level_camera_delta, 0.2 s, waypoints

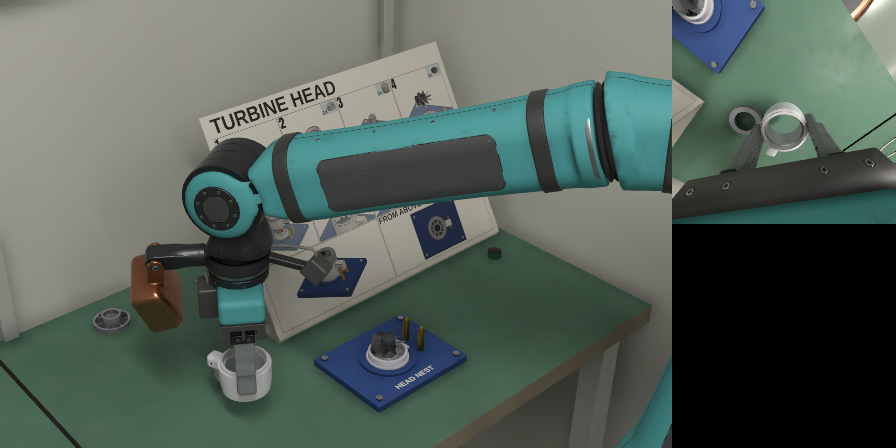R -106 705 899, 0 100 0, 12 0 -99, 58. Camera 787, 0 50 86, 100 1 0

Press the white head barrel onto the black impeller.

R531497497500542500492
